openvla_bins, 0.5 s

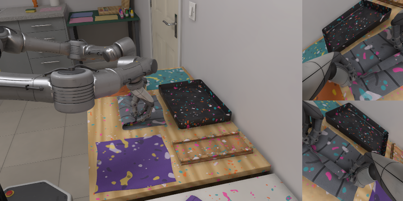R -61 64 1097, -37 83 41, 90 23 36, 0, tips 19 51 132, 26 62 136, 6 59 134, -11 56 131. L -87 -27 1259, -35 88 33, -91 -23 -36, 0, tips 19 -53 131, 24 -60 135, 7 -59 135, -12 -54 131. Base. Camera 1427, -4 -87 -49

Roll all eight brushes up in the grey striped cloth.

129 130 129 127 127 130 0 128 128 128 128 128 128 128 128 128 128 128 128 129 130 130 128 127 130 0 128 128 128 128 128 128 128 128 128 128 128 128 128 128 128
